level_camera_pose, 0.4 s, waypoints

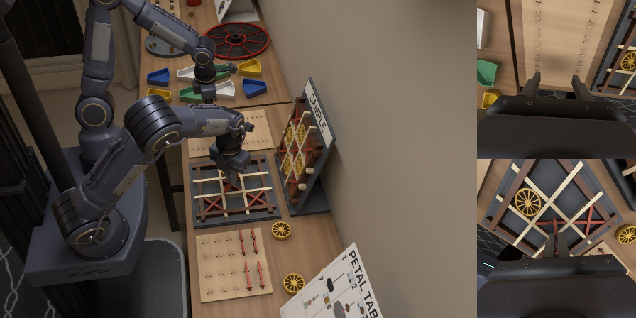R -52 997 891, 0 100 0, 83 0 -56, 5. L -127 961 1172, 0 100 0, 18 0 -98, 64. Base. Camera 1073, -2 72 70, 100 3 0
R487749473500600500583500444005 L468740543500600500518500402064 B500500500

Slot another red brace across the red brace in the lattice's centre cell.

R487754478500600500580500440000 L468740543499600500518500402064
